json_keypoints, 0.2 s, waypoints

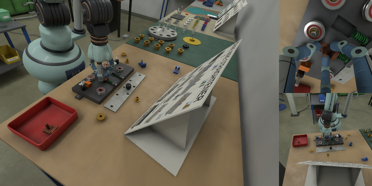R 321 -106 39, 0 0 -100, 100 1 0, 22, tips 0 -19 147, 16 9 147, -16 10 147. Base. Camera 650 -495 423, -26 68 -68, 88 45 12
{"arm": {"points": [321.0, -106.0, 159.0, 299.7, -106.3, 39.1, 341.6, -105.7, 38.9], "thumb": [0.0, -19.0, 146.8], "index": [16.5, 9.3, 146.7], "middle": [-16.3, 9.7, 147.0]}, "base": [0.0, 0.0, 0.000]}

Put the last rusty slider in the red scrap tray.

{"arm": {"points": [321.9, -108.5, 159.0, 299.9, -108.5, 39.2, 341.6, -108.0, 38.8], "thumb": [0.0, -18.8, 146.7], "index": [17.3, 10.0, 145.9], "middle": [-16.1, 9.7, 147.0]}, "base": [-0.4, -0.2, 0.000]}
